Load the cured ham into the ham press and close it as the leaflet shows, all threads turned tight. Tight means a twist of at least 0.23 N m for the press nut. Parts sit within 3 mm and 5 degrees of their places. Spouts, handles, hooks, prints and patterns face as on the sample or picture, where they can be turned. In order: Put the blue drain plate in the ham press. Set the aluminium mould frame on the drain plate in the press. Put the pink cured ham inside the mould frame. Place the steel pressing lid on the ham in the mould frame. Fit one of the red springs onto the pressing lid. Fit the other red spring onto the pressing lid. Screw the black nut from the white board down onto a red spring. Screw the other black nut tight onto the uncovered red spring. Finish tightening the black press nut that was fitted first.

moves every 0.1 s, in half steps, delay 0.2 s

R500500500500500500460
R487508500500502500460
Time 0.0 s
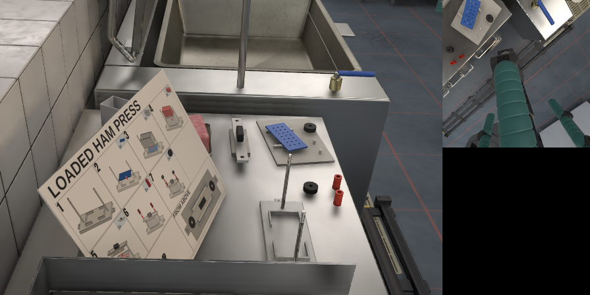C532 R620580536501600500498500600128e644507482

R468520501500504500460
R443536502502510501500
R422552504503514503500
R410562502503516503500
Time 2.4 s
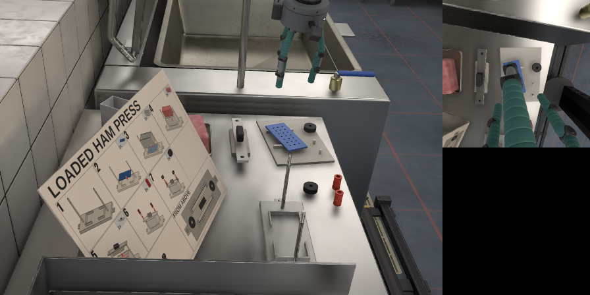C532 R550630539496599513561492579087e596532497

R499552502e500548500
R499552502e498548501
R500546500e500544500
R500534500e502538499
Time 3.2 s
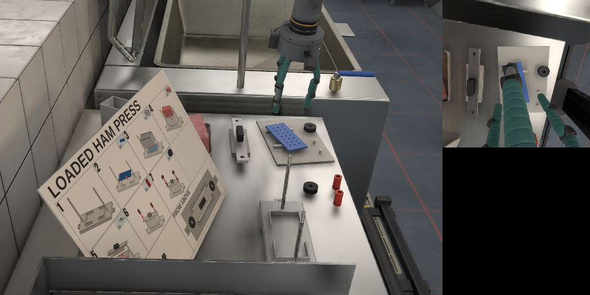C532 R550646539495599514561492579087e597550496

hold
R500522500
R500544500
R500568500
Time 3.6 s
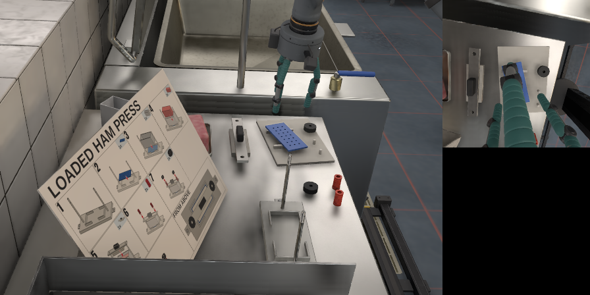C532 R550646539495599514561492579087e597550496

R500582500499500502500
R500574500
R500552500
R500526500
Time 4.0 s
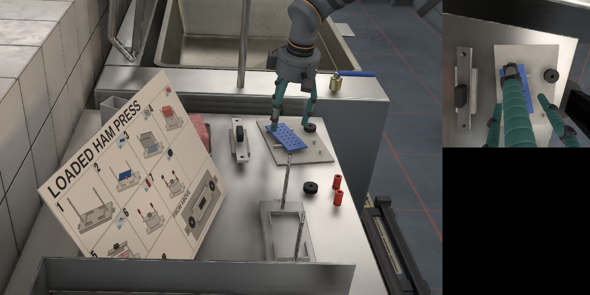C532 R550662539495599513561493579087e593556499

hold
hold
R500500500500500500474
hold
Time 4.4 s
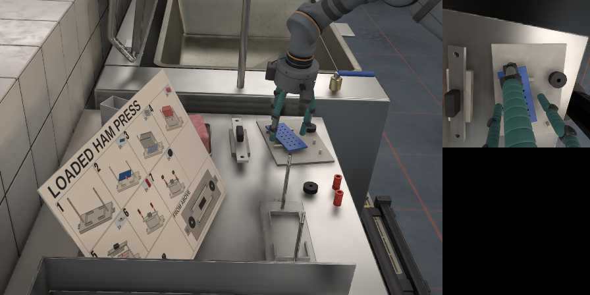C532 R550667539495599513561493579087e592560500

hold
hold
hold
hold
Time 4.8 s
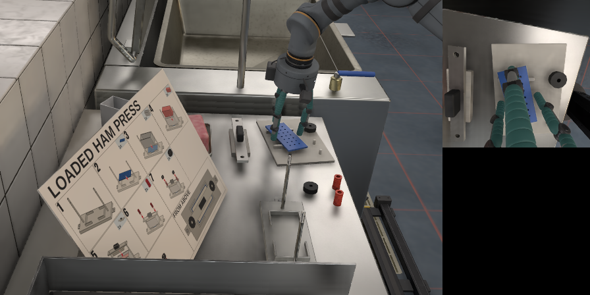C532 R550667539495599513561493579068e592560500

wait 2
R500498500
R500492500
R500486500
R500490500
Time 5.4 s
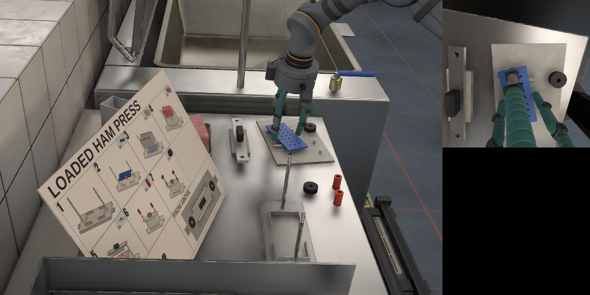C532 R550667539495599513561493579065e592559500

R500496500
hold
hold
R503494478500502500500
R506488454500506500500
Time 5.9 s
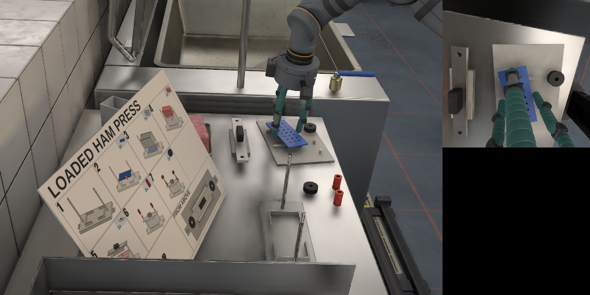C532 R550665539495599513561493579065e592558499

R510484426500512500500
R514486404501514498500
R515490394501514498500
R516492392501514498500
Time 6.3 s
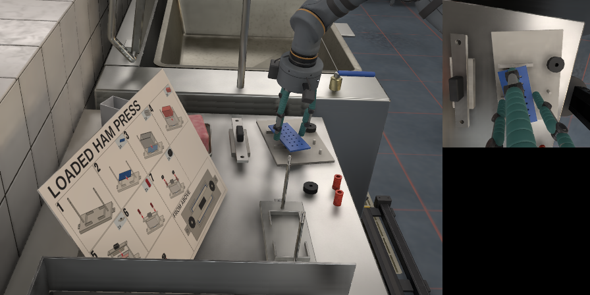C532 R551662530495599513565493576065e593554493

R516494392498514499500
R516494392498514499500
R518494393499514498500
R516494392501512498500
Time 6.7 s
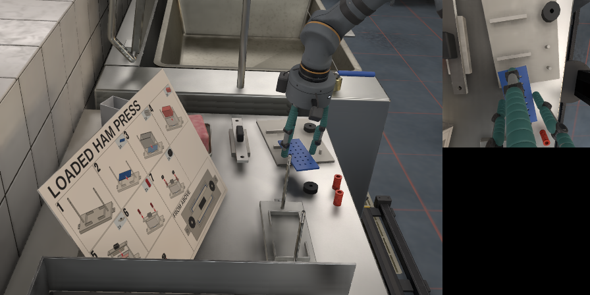C532 R554661507496599514572493569065e595548475

R516494392500512500500
R516494392498512499500
R516494392498510499500
R509496392500510500500
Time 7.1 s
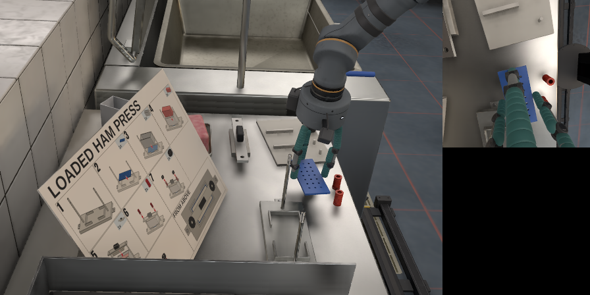C532 R557659483497599515579493561065e598544459

R497500393500510500500
R478506399499510498500
R449514420499508498500
R426522442498504501500
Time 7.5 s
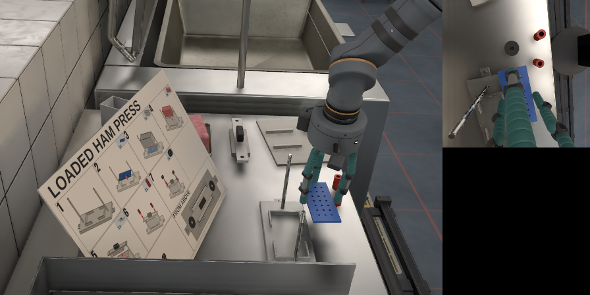C532 R559658460498599515584493555065e600543443

R428522470498502501500
R444518492
R470508502
R491502503
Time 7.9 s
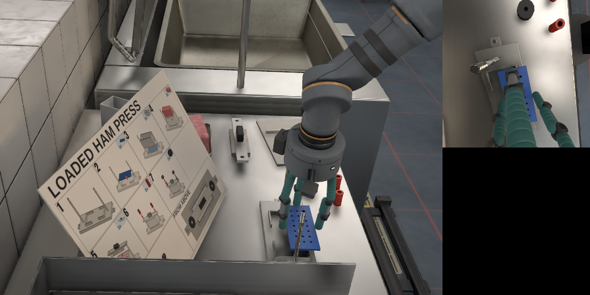C532 R546662446501599515586492551065e591552436

hold
R500500500
hold
R500504500
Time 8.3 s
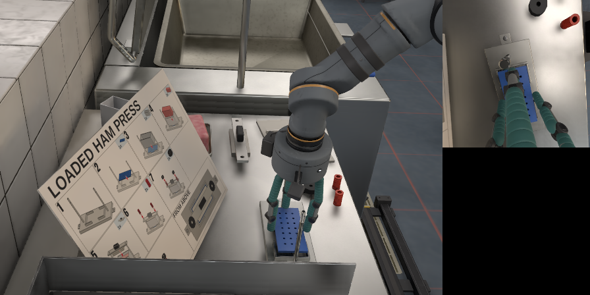C532 R542663447500599514586493551065e589554437

R502508501
R502512501
R500512500
R498510501
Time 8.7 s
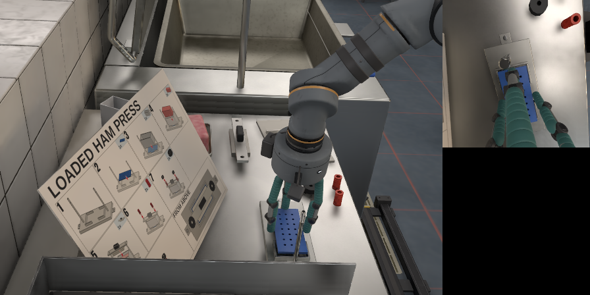C532 R542664447500599514586493551065e588555437

R498510501
R500510500
R502510501
hold
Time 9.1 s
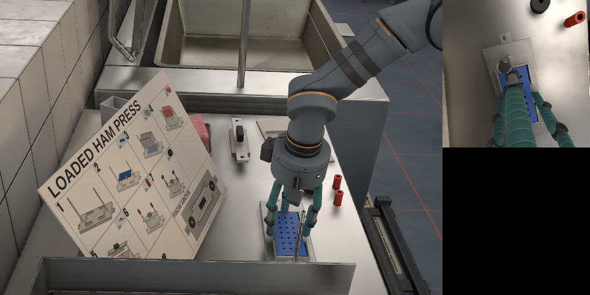C532 R542667447500599514586493551065e587556437

R500500500
hold
hold
hold
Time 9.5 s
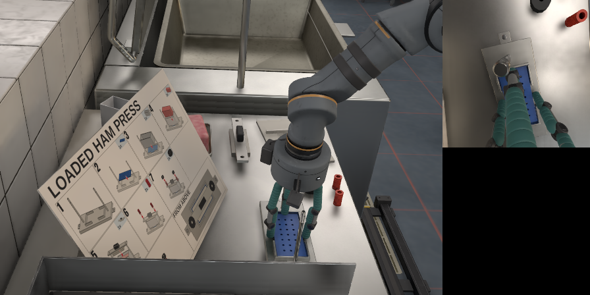C532 R542668447500599514586493551065e587557437

hold
hold
R500500500500500500515
hold
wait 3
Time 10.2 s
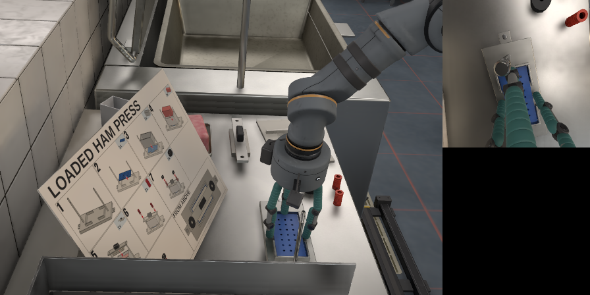C532 R542668447500599514586493551071e587557436

R493488496499502502500
R486472492499502502508
R477452487501502504500
R467432484500504508500
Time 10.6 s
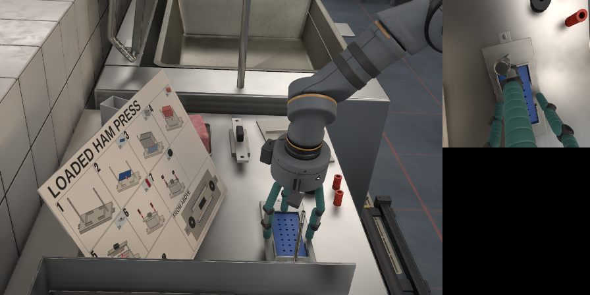C532 R541667446499599514586493550080e587556436

R462420488498508512500
R461418499498510514500
R459430525497512516500
R460444551496514520500
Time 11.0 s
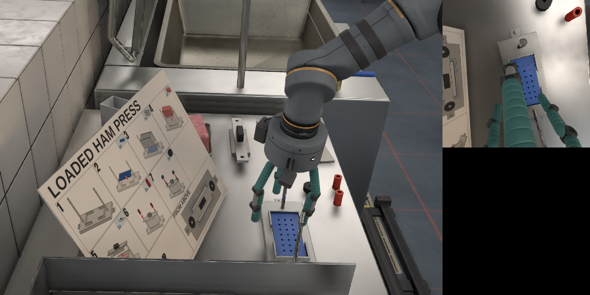C532 R535653443494599514588499548088e591551435

R464460571497516524500
R466472578497514524500
R469484562499512518500
R468490536498508512500
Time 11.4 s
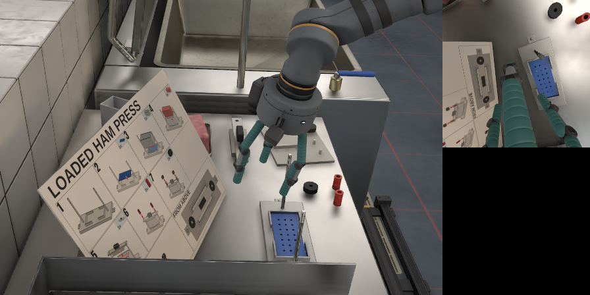C532 R526640453481597513592513538088e595546441

R479496515
hold
R500500500
hold
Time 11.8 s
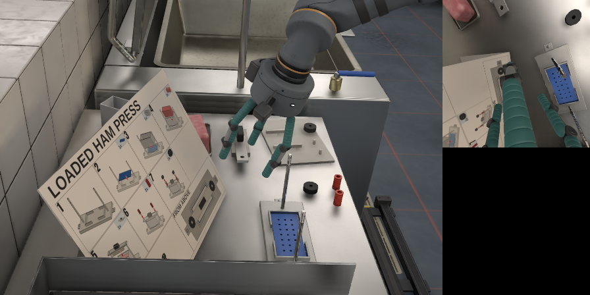C532 R521638462472595513592522532088e595545446

hold
B500493500
B500479500
B500463500
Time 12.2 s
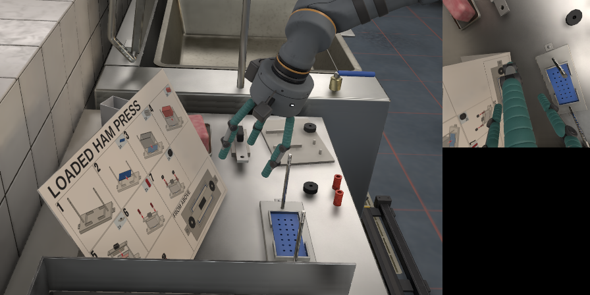C532 R520638462472595513592522532088e595545446

B499452500
B499448500
B500453500
B500464500
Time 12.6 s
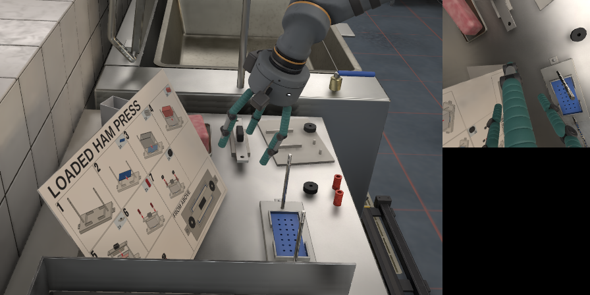C532 R520638476472595514592522532088e595545460

B500480500
hold
hold
hold
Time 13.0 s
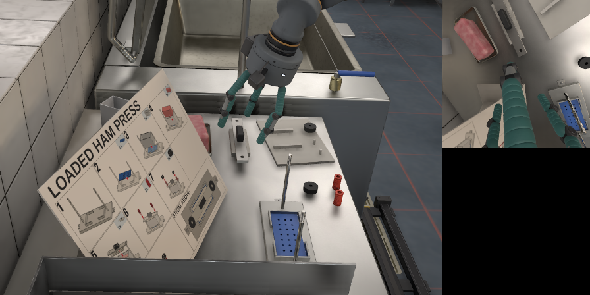C532 R520638493472595513592522532088e595545476

hold
hold
hold
hold
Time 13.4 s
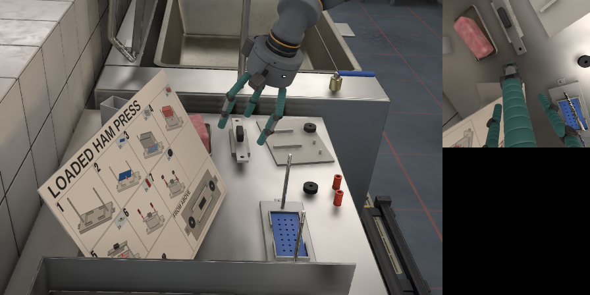C532 R520638492472595513592522532088e595545476

R483500509500504506500
R464500523498508514500
R443504537496514522500
R429508548496518528500
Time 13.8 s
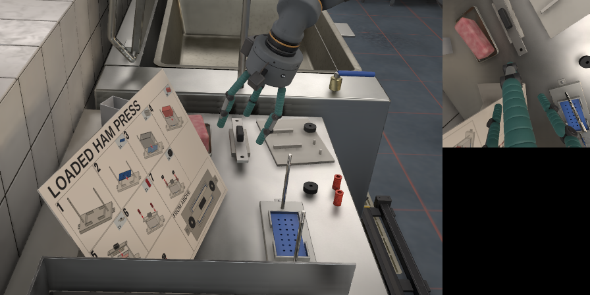C532 R519638493471595514592524531088e594546476

R426510551497520530500
R426508551497520532500
R426510553497520532500
R425510555497520532500
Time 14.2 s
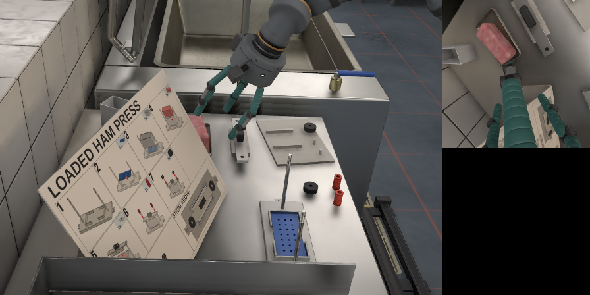C532 R505639502456588516589541519088e591550480

R425512555497520532500
R423512556496522534500
R421512560496522534500
R421514562498520533500
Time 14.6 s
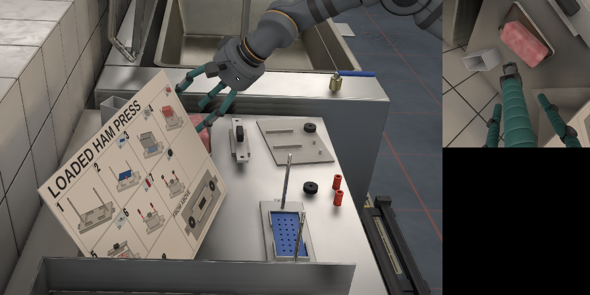C532 R489642514440577521579561505088e585560485

R420514564498520533500
R423512562496520534500
R430510560496520534500
R438508552498520533500
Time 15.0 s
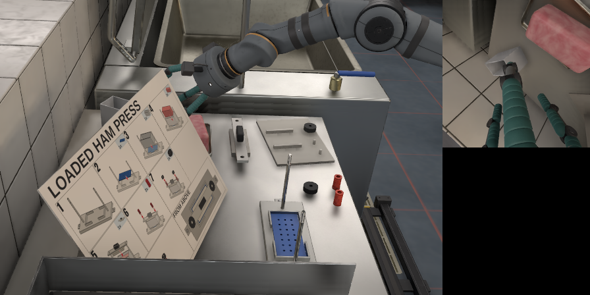C532 R472645527427562530563577492088e579581488

R455506539498516527500
R472502525499510518500e490572518
R486498512500506513500e498534508
Re500514500
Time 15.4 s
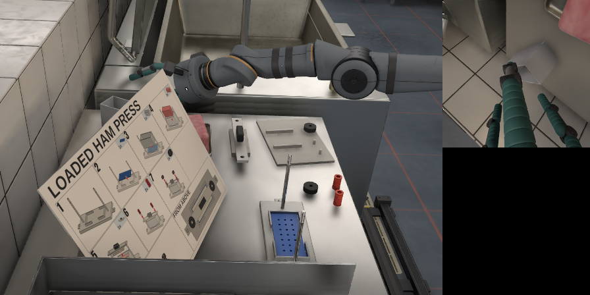C532 R459647539421547539543588482088e574607493

hold
hold
R498516501
R493532502500498500500e494514513
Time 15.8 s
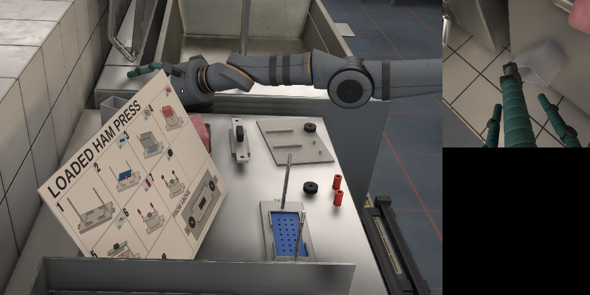C532 R457647540419542542538591481088e573612494

R493540502e496518513
R498536499e500520508
R501520498500500500500
R501506498
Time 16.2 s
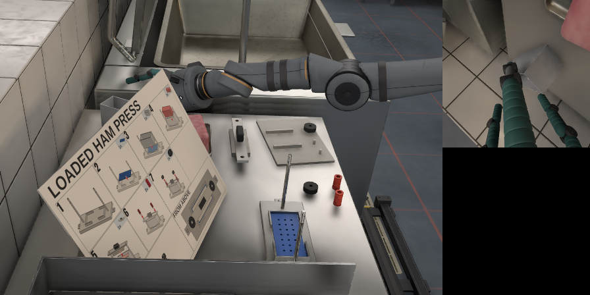C532 R456652541419542541538591481088e573615496

hold
R500502500500500500460
R500500500500500500460
R500500500500500500460
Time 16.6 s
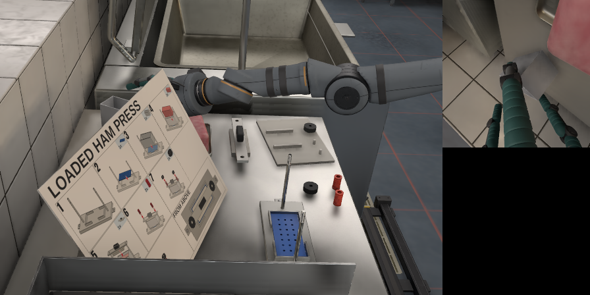C532 R456655540419542541538591481088e573617497

R500500500500500500462
hold
hold
hold
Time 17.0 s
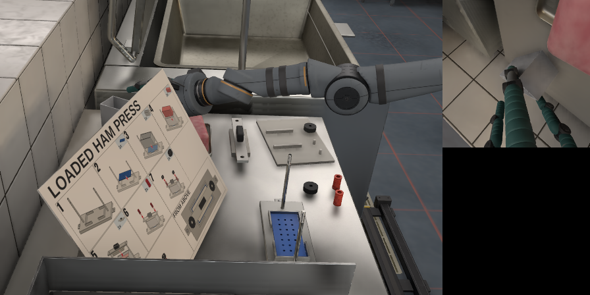C532 R456655540419542541538591481068e573617497

hold
hold
hold
hold
